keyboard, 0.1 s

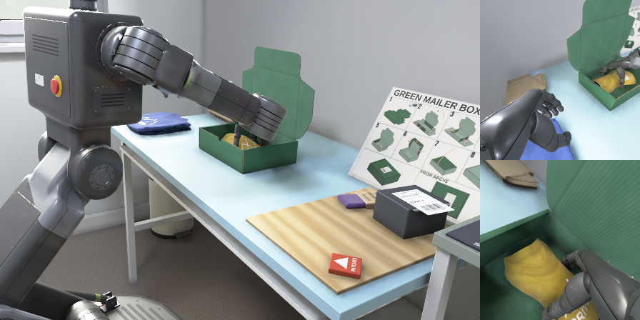R 41 470 1410, 0 100 0, 75 0 66, 94, tips 15 -9 124, 21 97 127, 4 103 126, -13 102 123, -29 98 105. L -238 335 1619, 19 90 -40, -90 0 -43, 42, tips 15 -18 124, 21 -75 125, 4 -75 125, -12 -76 122, -28 -77 109. Base. Camera 1253, 1 34 94, 100 -4 0

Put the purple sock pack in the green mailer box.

R> z2 L> x1
